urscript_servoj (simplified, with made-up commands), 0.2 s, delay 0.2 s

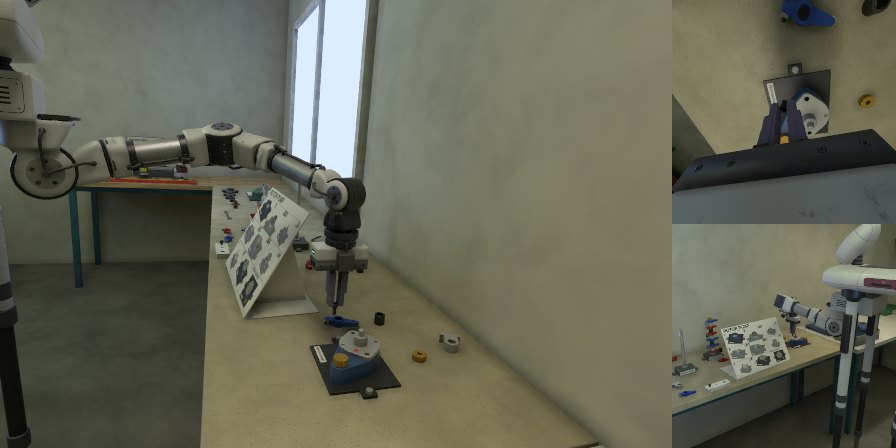R joints -6 102 106 79 -106 -78 -149, 745 -318 117, -1 1 -100, 98 -18 -1, 11. Torso joints 663. Base. Camera 329 -983 456, 51 83 -22, 86 -50 7
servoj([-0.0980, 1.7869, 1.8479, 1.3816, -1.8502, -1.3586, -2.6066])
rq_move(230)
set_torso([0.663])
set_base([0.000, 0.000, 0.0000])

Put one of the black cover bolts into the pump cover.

servoj([0.0167, 1.7214, 1.8857, 1.1687, -1.8434, -1.3458, -2.6213])
rq_move(254)
